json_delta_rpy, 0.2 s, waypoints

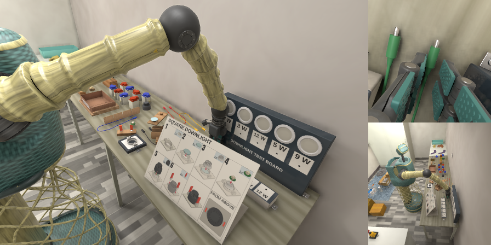R 847 -281 25, 7 7 -100, 97 22 8, 20. Base. Camera 203 -853 685, 51 68 -53, 81 -58 4

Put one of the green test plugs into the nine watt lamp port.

{"arm": {"position": {"x": 0.2, "y": -0.4, "z": -6.4}}}
